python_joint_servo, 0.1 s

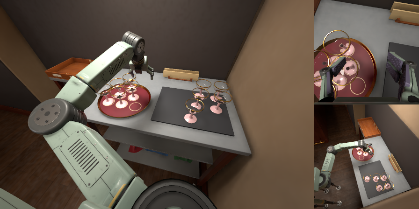R joints -78 99 73 91 95 81 -31, 789 316 154, 47 14 -87, 29 -96 0, 102. Torso joints 574. Camera 234 27 508, 68 24 -69, 33 -94 0
arm.servo_j([-1.362, 1.734, 1.280, 1.581, 1.666, 1.415, -0.540])
arm.gripper.move(0.102)
torso.move(0.574)

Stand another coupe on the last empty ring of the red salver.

arm.servo_j([-1.371, 1.750, 1.263, 1.716, 1.643, 1.442, -0.637])
